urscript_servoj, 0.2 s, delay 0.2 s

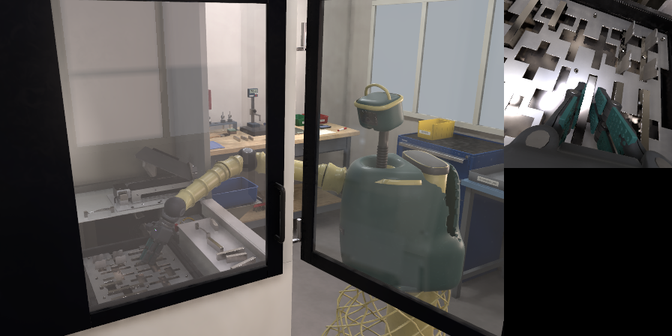R joints 102 23 70 77 84 50 38, 995 -4 80, 50 21 -84, 37 -93 -1, 19. Torso joints 543. Base. Camera 750 1699 961, -10 -95 -29, -99 11 -1
servoj([1.7724, 0.4047, 1.2297, 1.3490, 1.4736, 0.8753, 0.6635])
rq_move(212)
set_torso([0.543])
set_base([0.000, 0.000, 0.0000])

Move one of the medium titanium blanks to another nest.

servoj([1.7812, 0.4046, 1.2339, 1.3484, 1.4823, 0.8839, 0.6585])
rq_move(255)
set_base([0.000, 0.000, -0.0001])
